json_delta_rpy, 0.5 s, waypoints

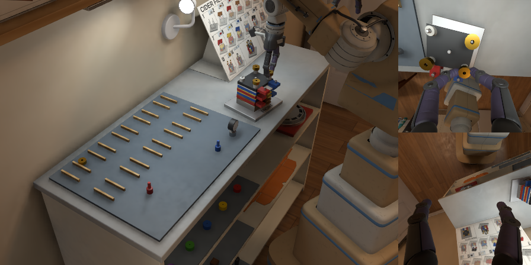R 387 -134 267, 0 0 -100, 0 100 0, 126, tips 0 -74 146, 0 74 147. L 396 171 134, 0 0 -100, 48 -88 0, 18, tips 0 17 146, 0 -17 147. Base. Camera -542 1057 871, 66 -42 -62, -54 -84 0

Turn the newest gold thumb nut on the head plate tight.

{"right": {"position": {"x": 0.1, "y": 0.0, "z": -0.2}}, "left": {"position": {"x": -0.1, "y": -0.1, "z": 0.6}, "rotation": {"roll": -0.1, "pitch": 0.1, "yaw": -59.5}, "grip": 0.02, "thumb": {"thumb_x": 0.0, "thumb_y": -12.4, "thumb_z": -4.7}, "index": {"index_x": 0.0, "index_y": 17.5, "index_z": -6.8}}}
